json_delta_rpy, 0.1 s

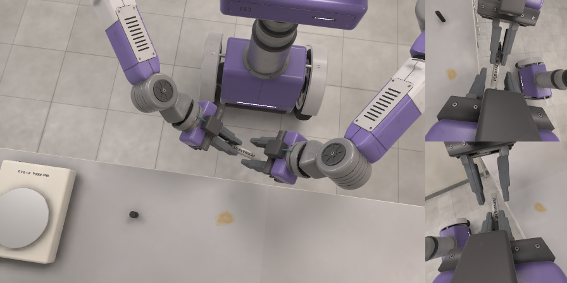R 541 -107 111, 20 74 -64, 97 -26 0, 15. L 554 -60 124, -18 -61 -77, -96 28 0, 42. Camera 732 -129 850, -26 -3 -97, -14 99 0

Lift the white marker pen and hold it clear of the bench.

{"right": {"grip": 0.00}, "left": {"position": {"x": 0.3, "y": -0.3, "z": -3.9}}}
